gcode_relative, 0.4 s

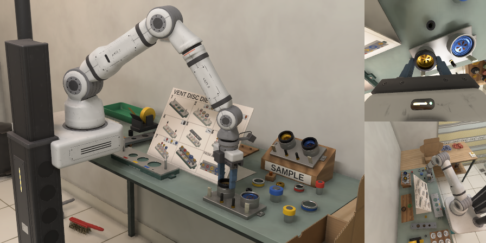R 278 -516 64, 0 0 -100, -24 -97 0, 56. Base. Camera -839 -1476 740, 65 69 -30, 73 -68 2

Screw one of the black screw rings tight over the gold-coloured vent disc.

G91 G1 X-0.4 Y-0.9 Z-0.1 A-0.1 B0.2 C-47.4 S52.2
